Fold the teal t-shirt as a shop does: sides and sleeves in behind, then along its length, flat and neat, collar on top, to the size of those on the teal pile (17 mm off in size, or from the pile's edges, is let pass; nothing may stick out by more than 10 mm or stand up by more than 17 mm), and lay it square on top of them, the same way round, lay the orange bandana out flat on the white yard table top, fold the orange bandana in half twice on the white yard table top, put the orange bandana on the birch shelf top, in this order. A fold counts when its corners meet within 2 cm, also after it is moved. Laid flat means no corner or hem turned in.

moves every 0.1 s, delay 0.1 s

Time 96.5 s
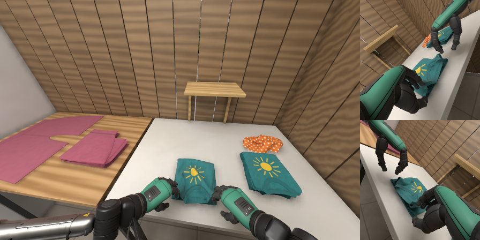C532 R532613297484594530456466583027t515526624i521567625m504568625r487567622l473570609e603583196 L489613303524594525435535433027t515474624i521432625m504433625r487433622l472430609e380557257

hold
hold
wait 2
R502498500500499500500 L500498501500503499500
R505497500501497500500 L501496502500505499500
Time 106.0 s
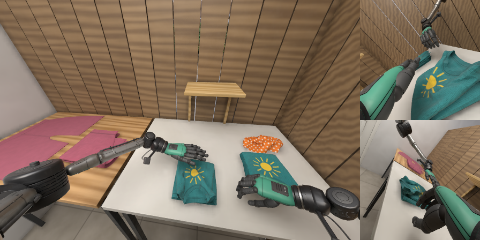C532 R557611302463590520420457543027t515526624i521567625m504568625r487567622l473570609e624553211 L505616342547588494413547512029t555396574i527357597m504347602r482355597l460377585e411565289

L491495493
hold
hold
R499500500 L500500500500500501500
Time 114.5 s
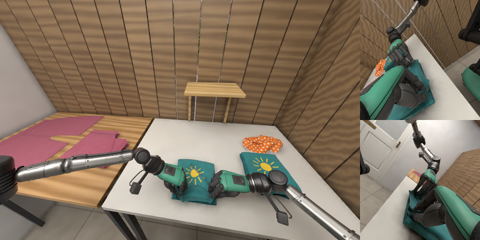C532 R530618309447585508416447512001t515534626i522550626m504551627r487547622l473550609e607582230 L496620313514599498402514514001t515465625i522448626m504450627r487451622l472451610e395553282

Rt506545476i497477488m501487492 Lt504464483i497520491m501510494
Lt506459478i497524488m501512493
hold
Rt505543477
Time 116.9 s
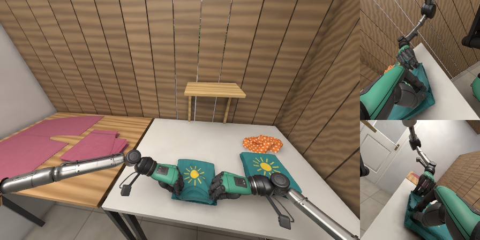C532 R530618308444582508419443511000t516537625i521552626m509552627r487547622l473549609e607583228 L494618313534594495407534514000t515462624i522448626m505449626r487453622l472451610e390557276

R501503497500500503500 L493502500498500486500
R502503497500500503500 L493504500498500487500e497509491
R501503498500500502500 L495504500498500490500
R501502499501500502500 L497503500499500493500
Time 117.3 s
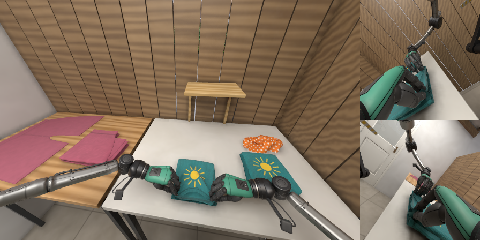C532 R531619307440580508421440512000t516537625i521552626m509552627r487547622l473549609e606584226 L492619312551586493415552512000t515462624i522448626m505449626r487453622l472451610e388561271

L498501500499500496500
R501501500500500500500
R500500500
hold
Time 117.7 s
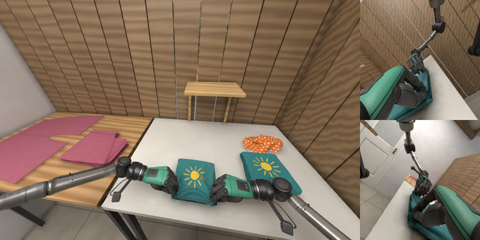C532 R531619306439579509422438511000t516537625i521552626m509552627r487547622l473549609e606584225 L491619312557582492419558512000t515462624i522448626m505449626r487453622l472451610e388562269

hold
R500500499500500499500t504539480i497477489m496488493r500501500l499501500 Lt505464481i497522489m499511493r500499500l500499500
R500499499500500498500t502523490i499490495m496498497r500508500l498508501 L500499499501500502500t503480491i498507497m499501497r499492501l498493501
R500498499500500497500t500500498i500508500m498511500r500513501l499516501 Lt501501499i499493499m500488500r499485500l499486500
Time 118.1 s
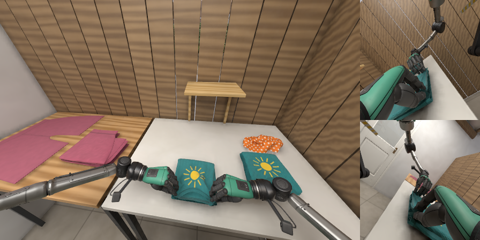C532 R531619306440579509422439511000t515537625i522552626m504552627r487548622l472549609e606584225 L491619312557582492419557512000t514462624i521447626m502449626r487453622l472450610e388562269

R500497499499500497500t500490499i499514500m501512499r500514500l500517500 L500498499500500502500t501511500i500492498m501486500r500483500l500485500
R500498499499500497500t500487500i499516500m500512499r501509499l501512499 L500497499500500502500t501515501i500487498m501487499
R501497499i499510499m500507499r500508499l501506499 L500497499500500502500m501493499r501493500l501493499
R502496499500500498500t500496500i500502499m500503499 L499497500500500502500t500504501i500494501m501498500l501496499
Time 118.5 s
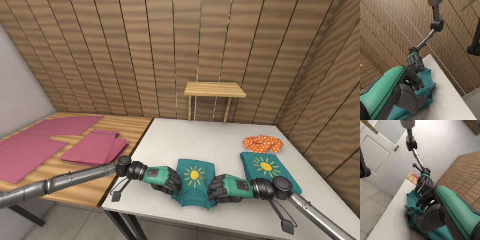C532 R531619306443582508419442512023t515529624i521567626m504566626r488562621l472567609e607583226 L491618312554584492417555512021t515471624i521436625m504434625r487435622l472435610e388561270

R503495499500500497500 L497496500500500502500i500500501
R504495499500500497500i500498500m500499500 L495495500501500502500
R506494499500500497500 L493494500501500502500t500499500
R508493499499500497500 L492492501500500502500
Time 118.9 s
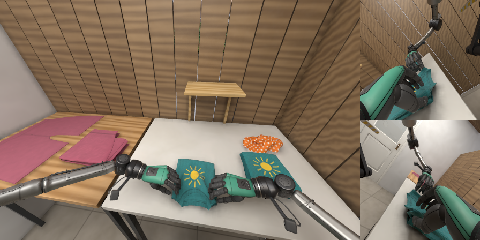C532 R533617306446584508417445512025t515527624i521567625m504567625r487567621l472569609e609581225 L489617312552585493416552512025t515473625i521433626m504433625r488433622l473431609e387559269

R510492499499500497500 L491491502500500502500
R511491499 L491491502500500502500
R512489499500500498500 L490490503500500502500
R513488500500500497500 L490488504
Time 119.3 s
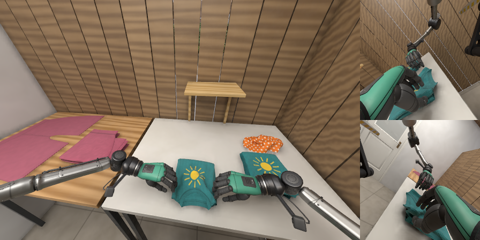C532 R537613305449586508415448512025t515527624i521566625m504566625r487567621l472569609e612578225 L486614313549587493414550512024t515473625i521434626m504433625r488433622l473431609e385556268

R514488501500500497500e509486501 L489487504500500502500
R513488501499500498500 L490488504
R511489500499500498500 L491490504
R509492500 L493492503500500501500
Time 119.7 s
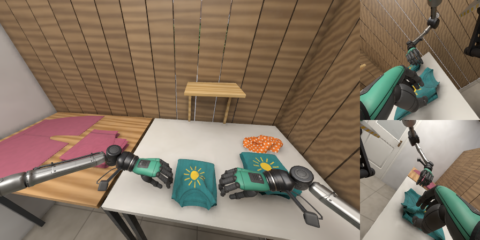C532 R542609306452587507413452513025t515527624i521566625m504566625r487567621l472569609e615573225 L482609314548588493413548512024t515473625i521434626m504434625r488433622l473431609e383553267

R507494500500500499500 L494494502
L497496501
hold
hold
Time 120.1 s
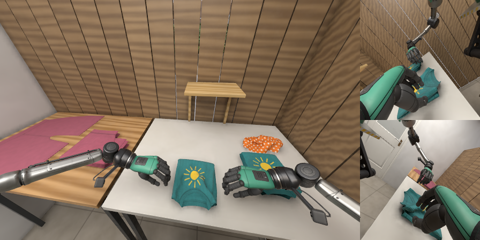C532 R544607306453588507413453513025t515527624i521566625m504566625r487567621l472569609e616571224 L479607315547588493413547512024t515473625i521434626m504434625r488433622l473431609e382552266

hold
Lt504498500i500495501m500499500
Lt528486497i501475500m499488503r499495501l500499500
Lt546467485i503453493m499455502r498473502l497490500
Lt546450468i505435475m500437493r496445493l492474496
Lt520443457i504451474m501431475r496435478l490460486
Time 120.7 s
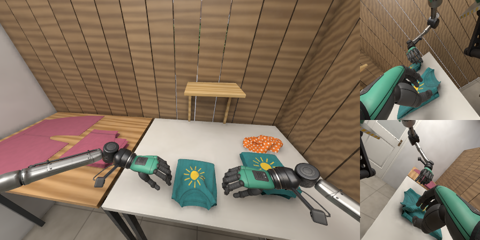C532 R544607306453588507413453513025t515527624i521566625m504566625r487567621l472569609e616571224 L479607315547588493413547512032t543460622i522409626m504417629r487424624l472429609e382552266

Lt496453462i502475483l491459479
Lt488473478i501492492l495472481
Lt490488491i501495495m500495493r500491491l498488489
Lt494496499m500499498l499496495
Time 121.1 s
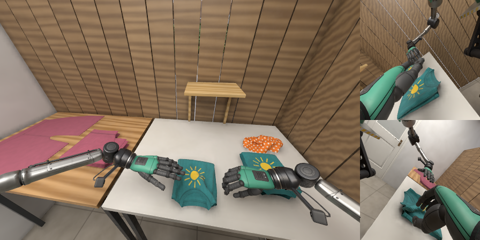C532 R544607306453588507413453513025t515527624i521566625m504566625r487567621l472569609e616571224 L479607315547588493413547512030t562400576i526361601m504349605r483361603l461381590e382552266

R501499501500501499500t500494500i500507500m500507500r500507500l500507500 L503500499t496499501m500500499r500496496
R503498504499503499500t500491500i500510500m500510500r500510500l500510500 L507500498t498500501i500499499m500501500
R505497507498505498500 L512501496m500496495
R507496510497508497500 L516502495
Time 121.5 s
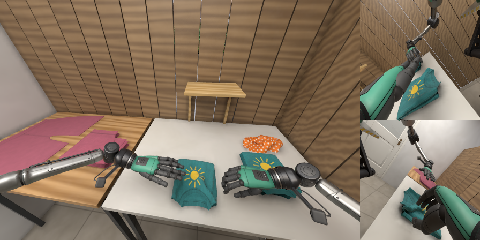C532 R545607306454589507413453515035t515522624i521572625m504572625r487573621l472575609e617571224 L481607315547588493413547512027t555396575i527357597m504352608r483355597l460377585e383552267

R509495513497511496500 L521504493
R510494516496513496500 L525506492
R510494519496515495500 L527509490e510508511
R510493521495517495500 L528512490e511508512
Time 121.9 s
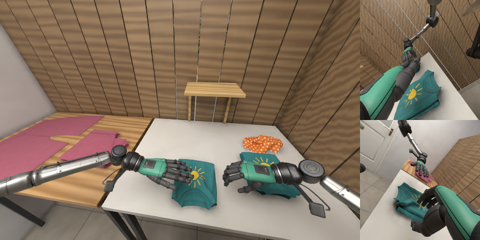C532 R548605311459591509414459529043t515518624i521576625m504576625r487577621l472578609e618568225 L489609312547588493413547512028t555396575i527356597m504350606r483355597l460377585e385555269

R509494522495518494500 L528513491
R507494523495518494500 L526515492
R505495523495518494500 L524517492
R503495524495518494500 L523519491
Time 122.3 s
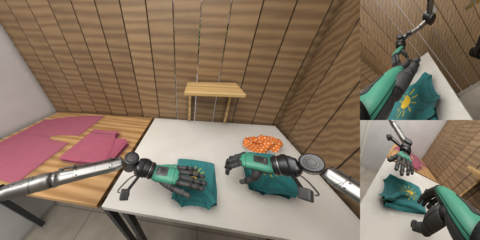C532 R552603320469595511421468552043t515518624i521576625m504576625r487577621l472578609e619565228 L500614309547588493413547512028t555396575i527356597m504350606r483355597l460377585e390559274

R502497524495518494500 L522522492501500500500
R501497524495518495500 L520526493
R499498524495518495500 L515528494
R497498524495518494500 L509528496e512515502
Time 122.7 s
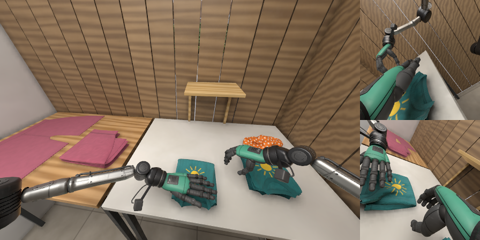C532 R554602330479597511434478572043t515518624i521576625m504576625r487577621l472578609e618565234 L509623306547588493413547512028t555396575i527356597m504350606r483355597l460377585e396566277

R495498525495518494500 L504526498e509512500
R494498526495518494500 L501524499
R493497526495518494500 L500521500
R492498524495517494500 L500518500
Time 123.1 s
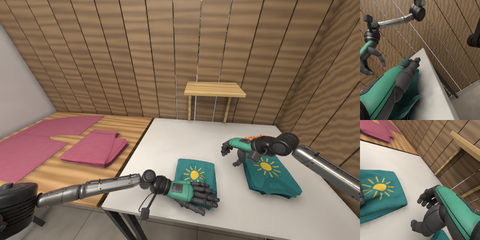C532 R553601340489599507453489588043t515518624i521576625m504576625r487577621l472578609e613568244 L511634305547588493413547512028t555396575i527356597m504350606r483355597l460377585e400571277

R491499521496515495500 L500515500
R492499518497513496500 L500513499
R493499514497510496500 L500510500m500500499
R495499511498507497500 L499508500m500500499
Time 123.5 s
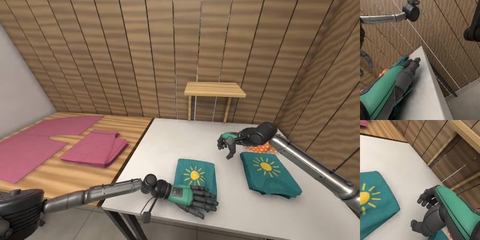C532 R550601349497600502473497596043t515518624i521576625m504576625r487577621l472578609e605570255 L512640305547588494413547512029t555396575i527356597m504349605r483355597l460377585e403575276

R496500507499504498500 L499506499m500500498
Lm500499497l501500501
Lm501499497r500501501
R500500500500500500500 L500504500m501499496
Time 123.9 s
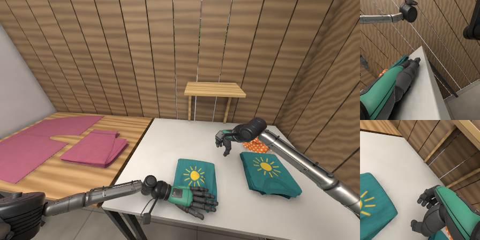C532 R548600352500600500480500598043t515518624i521576625m504576625r487577621l472578609e601570260 L512642305548587494413548512030t555396575i527356597m504347603r482354597l460376584e403576275

Lm501499496l501502502
Lm501499495l500502501
Lr500502502
Lm500498499
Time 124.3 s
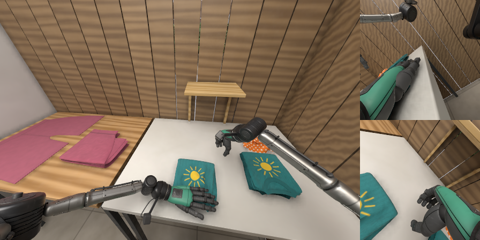C532 R548600352500600500480500598043t515518624i521576625m504576625r487577621l472578609e601570260 L512642305548588494413548512031t555396575i527356597m505345598r482354596l460376584e404577275

Lm499498500r500502503l500502502
Lm499503506
Ll501502503
Lt500499499r500503503
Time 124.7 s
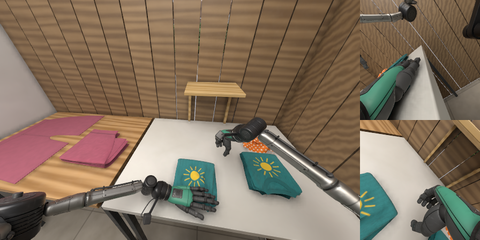C532 R548600352500600500480500598043t515518624i521576625m504576625r487577621l472578609e601570260 L512642305547588494413548513032t555396575i527356597m504343597r482354596l460377584e404576275

Ll501502503
Lm500502502r500503503l500502503
L499504499499500502500t500501500
L499506499499500503500t501501501m500502502
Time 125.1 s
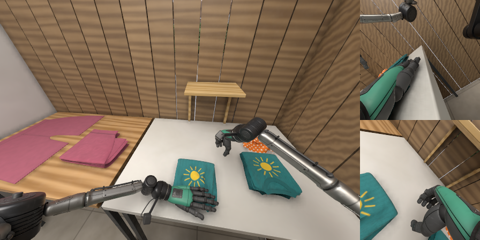C532 R548600352500600500480500598043t515518624i521576625m504576625r487577621l472578609e601570260 L512642305548588494413548513030t556396574i527356597m504346601r482355597l460377584e404576275

L500506499t500500501r501502503l501503503
Lr501503504
R501500500 Ll501504504
Lm500501502r501504505
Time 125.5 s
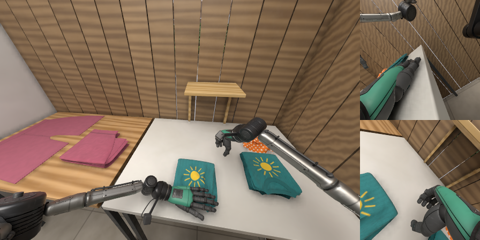C532 R548600352500600500480500598043t515518624i521576625m504576625r487577621l472578609e601570260 L512643305547588495413547513030t556396575i527356597m504347601r482354596l460376584e404577275

Ll501504505
L499505499r501505505
Lm500502503
hold
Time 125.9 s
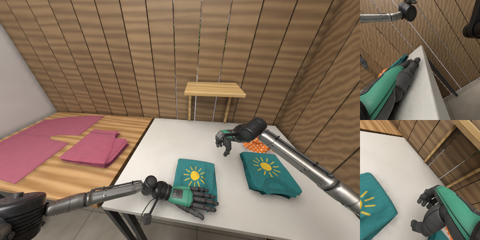C532 R548600352500600500480500598043t515518624i521576625m504576625r487577621l472578609e601570260 L512642305547588495413548513030t555396575i527356597m504346601r482354597l460377584e404577275

hold
L499501499m500501501l501504505
L499496499t500500499r500504504
L500489499
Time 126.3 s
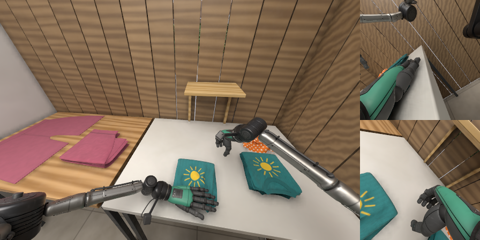C532 R548600352500600500480500598043t515518624i521576625m504576625r487577621l472578609e601570260 L512642305547588495413548513030t555396575i527356597m505346601r483356598l460377585e403576275

L500484499l500503503e495485508
L499479500t501500500m500500499r500501501l500502501
L500477501r500497498l500499499
L501480505m500497497r500497497l500497496
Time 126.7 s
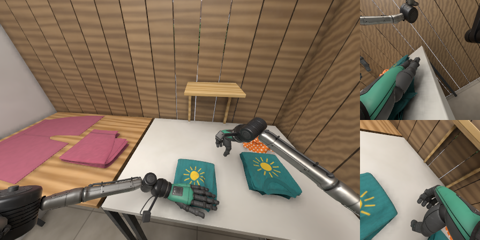C532 R548600352500600500480500598043t515518624i521576625m504576625r487577621l472578609e601570259 L512637305546589494412546512029t556396574i527356597m505349605r483359601l461381590e401572277

L502484512m500497496r500497497l500497496
L503489522
L504493529m500497496
L505499533m500497496
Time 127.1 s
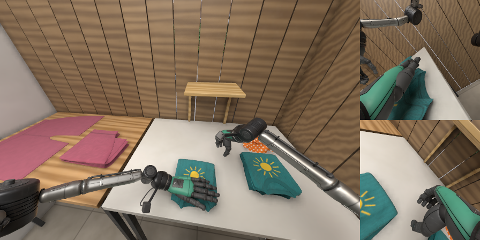C532 R548601352500600500480500598043t515518624i521576625m504576625r487577621l472578609e601570259 L512630309545589493412546512028t556396574i527356597m505349605r482355597l461378586e402569280

L505504533m500497496e519504513
L504508526
L503511516
L501513507501500500500
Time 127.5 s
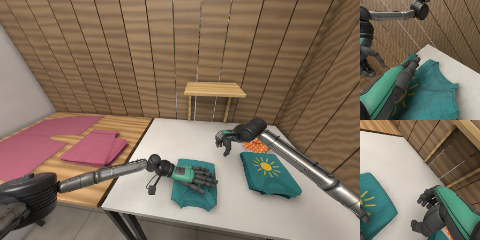C532 R548600352500600500480500598043t515518624i521576625m504576625r487577621l472578609e601570259 L514631322545589493412546512028t556396574i527356597m505349606r482355597l461378585e409571284

L500516502
L500517499
L500516499
L500515500
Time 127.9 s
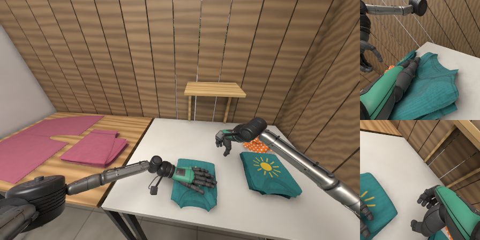C532 R548600352500600500480500598043t515518624i521576625m504576625r487577621l472578609e601570259 L514637324545589494412546513028t556396574i527356597m505349606r482355597l461378585e412574284

L500513500
L500511500
L499510499t499500501m499497495
L499509499m499497495r500501501l499500500
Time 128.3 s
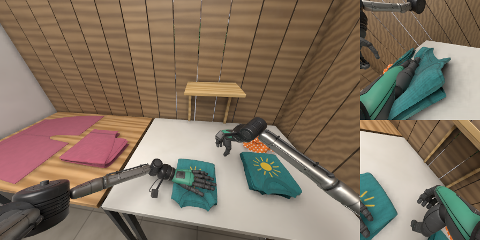C532 R548600352500600500480500598043t515518624i521576625m504576625r487577621l472578609e601570260 L514641324546588494412547513029t556396574i527356596m505348604r483354597l461377585e414577283

Li500501501
Lm499497495r499502502
Lt501501501i501502501m499497495l500500501
Lm499497494
R500500501 Lm500497493r500502502
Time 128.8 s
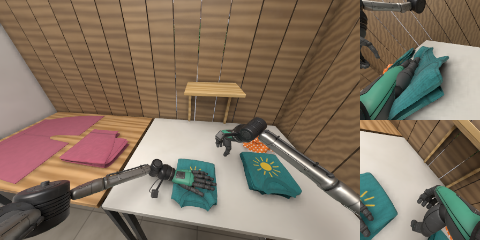C532 R548600352500600500480500598043t515518624i521576625m504576625r487577621l472578609e601570260 L514641324546588494412547513030t556396574i526356596m504346601r482354596l460377584e414577283

Lm500496492r500503503
Li500501502m500498495l500501501
Lt499501501m500502503
Lm500506509l500501501
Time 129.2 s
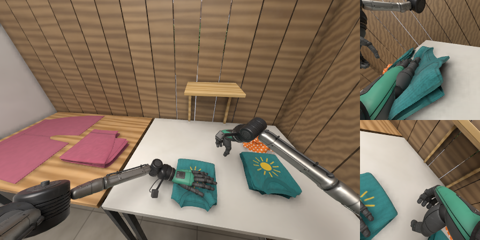C532 R548600352500600500480500598043t515518624i521576625m504576625r487577621l472578609e601570260 L514641324546589494412546513032t556396574i527356596m504342594r482355596l460377585e414577283

Li500502502m500505507r500503503
L499504499m500502503
L499499499t502501501i500502502r499503504l499501501
L499489499e493491503
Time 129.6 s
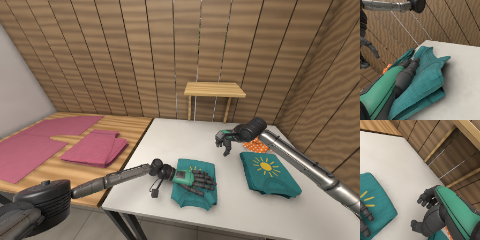C532 R548600352500600500480500598043t515518624i521576625m504576625r487577621l472578609e601570260 L514641324546589494412546513029t554396574i527357597m504347602r483355597l460377585e414577283

L498478499
L497471501t501500500i500500501
L496469501t500499499i500499499r500499498l501500499
L492470504500500499500i500499499r500498497
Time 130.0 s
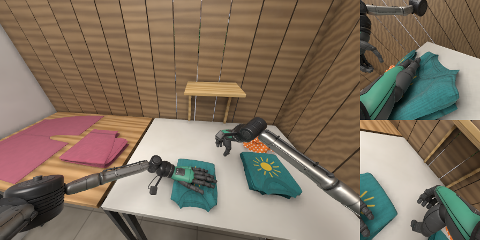C532 R548600352500600500480500598043t515518624i521576625m504576625r487577621l472578609e601570259 L514634324545589494412546513030t556397575i527358598m504347602r482358600l459378586e410572284

L486472507
L480475510i500499499l500499500
L475476513t501500500l500500501e486485499
L470480516499500499500l500500501e486486498
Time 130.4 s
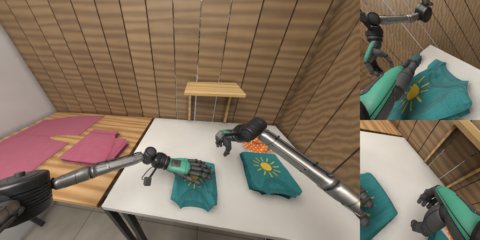C532 R548600352500600500480500598043t515518624i521576625m504576625r487577621l472578609e601570259 L509623326546589494412546513029t556396574i527357597m504347602r482356598l460377585e405567284

L468482518
L470488516l500500499
L477491513t498500500l500499499
L485495508l500500499
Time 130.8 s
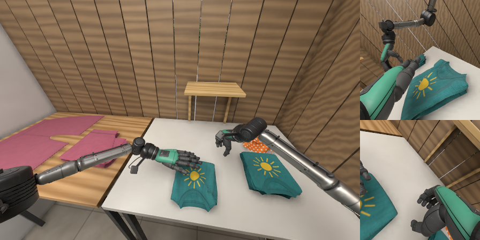C532 R548600352500600500480500598043t515518624i521576625m504576625r487577621l472578609e601570259 L496615333547588494413547512030t557396574i527356597m504347602r482356597l460377586e400563282

hold
hold
L500500500
hold
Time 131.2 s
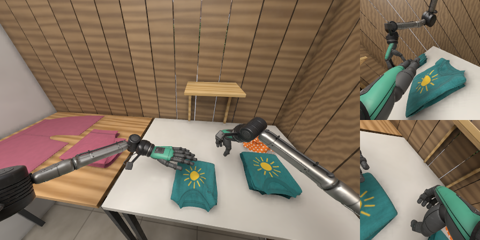C532 R548600352500600500480500598043t515518624i521576625m504576625r487577621l472578609e601570259 L492614335547588493413547512030t555396574i527356597m504347602r482356597l460377585e399562282

Lt500499500
B505502500
B514506501
B524509502
Lt501501500 B527511502
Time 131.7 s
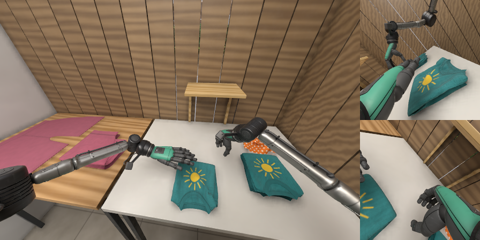C532 R548600352500600501480499598043t515518624i521576625m504576625r487577621l472578609e601570260 L492614335547588494413547513029t555396574i527356597m504347602r482356597l460377585e399562282

B525510501
Lt500500501 B516507501
hold
hold
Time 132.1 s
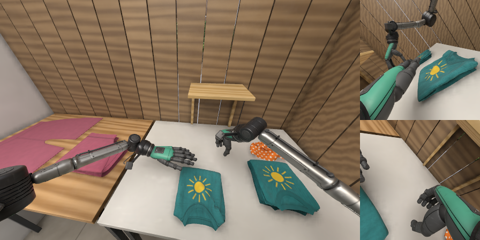C532 R548601351500600500480500598043t515518624i521576625m504576625r487577621l472578609e601570257 L493615334547588493413547512030t556396574i527356597m504347602r482356597l460377585e399562280

hold
hold
hold
hold
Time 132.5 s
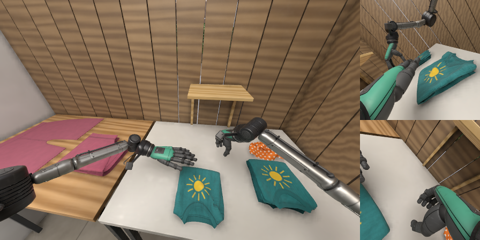C532 R548600352500600500480500598043t515518624i521576625m504576625r487577621l472578609e601570260 L492614335547588494413547513030t555396575i527356597m504347602r482356597l460377585e399562282

hold
hold
hold
hold
